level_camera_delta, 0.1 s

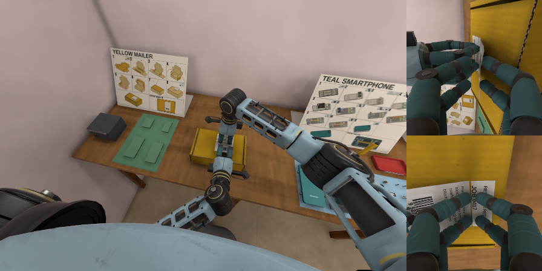R 98 549 370, 1 100 4, 20 -4 98, 4, tips 19 -11 129, 19 10 129, -19 9 129, -19 -10 129. L 85 526 296, 19 36 92, -7 93 -35, 11, tips 19 16 131, 19 -11 130, -19 -12 130, -19 15 130. Base. Head 12 55. Camera 629, 0 82 57, 100 0 0

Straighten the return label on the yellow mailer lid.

R501508500500500500509t500495502i500504501m500504502r500498502 L500501503500500500501t500500500m500500500r500501501 B500500500
